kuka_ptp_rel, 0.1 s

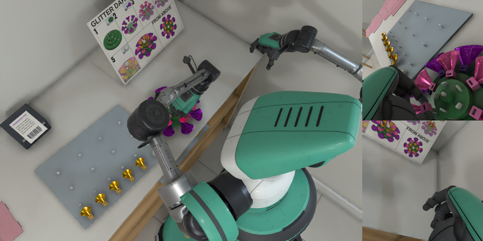R joints 104 103 -65 137 -91 80 -143, 388 -331 1032, -1 -1 -100, 100 -1 -1, 52, tips 15 1 125, 15 92 126, 6 43 74, -10 40 66, -22 39 59. L joints 116 -2 -111 84 104 -108 168, 435 -14 866, -7 0 -100, -1 -100 0, 2, tips 15 -35 124, 16 -59 125, 7 -45 63, -10 -43 56, -22 -41 51. Torso joints 188. Camera 27 384 1938, 31 -32 -89, -59 -80 8

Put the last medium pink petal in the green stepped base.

R: PTP_REL {A1 -0.07, A2 0.01, A3 -0.09, A4 0.01, A5 -0.08, A6 -0.09, A7 0.01}
L: PTP_REL {A1 -0.44, A2 -0.06, A3 0.18, A4 -0.11, A5 -0.36, A6 -0.23, A7 0.47}
L: GRIP(0.0)
